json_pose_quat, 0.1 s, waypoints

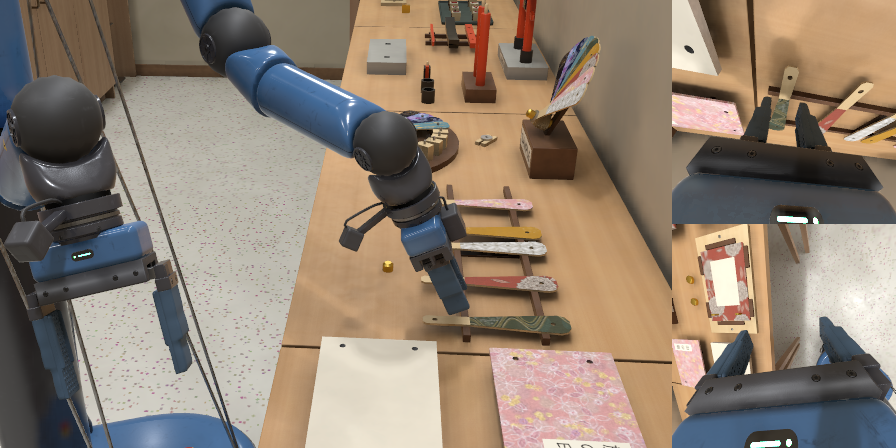R 355 -473 992, 31 -29 -91, -93 -30 -22, 94. L 607 -91 876, 41 7 -91, -18 98 0, 36. Base. Camera 679 -992 1435, -22 86 -46, 97 25 0
{"right": {"position": [0.355, -0.473, 0.992], "rotation": [0.022, 0.778, -0.590, 0.214], "gripper": 0.094}, "left": {"position": [0.607, -0.091, 0.876], "rotation": [0.215, -0.087, 0.973, 0.018], "gripper": 0.036}, "base": [0.000, 0.000, 0.000]}

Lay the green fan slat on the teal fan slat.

{"right": {"position": [0.355, -0.472, 0.992], "rotation": [0.021, 0.781, -0.587, 0.214]}, "left": {"position": [0.613, -0.089, 0.854], "rotation": [0.210, -0.095, 0.973, 0.020]}}
